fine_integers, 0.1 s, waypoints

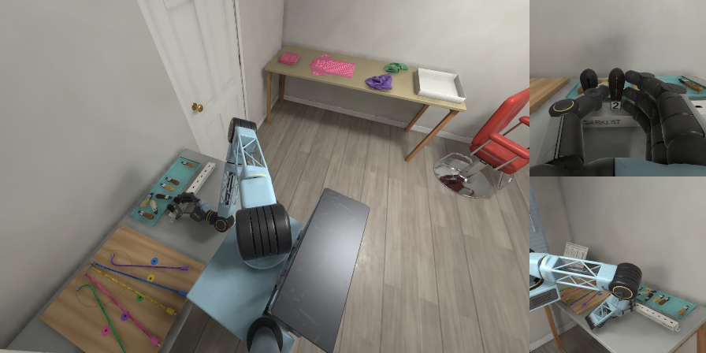R 601 -34 55, 100 10 2, 10 -99 -7, 23, tips 0 -26 176, 30 19 178, 0 20 178, -30 20 178. Base. Camera -25 140 970, 28 -50 -82, -87 -49 0
60118,-3423,5528,-21203,-308,-21544,2262,0,-2609,17551,3034,1944,17786,0,1983,17807,-3034,1996,17777,0,0,0

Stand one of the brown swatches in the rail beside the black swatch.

58373,-4400,7528,-21204,-304,-21545,2716,0,-2815,17551,3034,2286,17785,0,2357,17808,-3034,2354,17780,28,0,-2
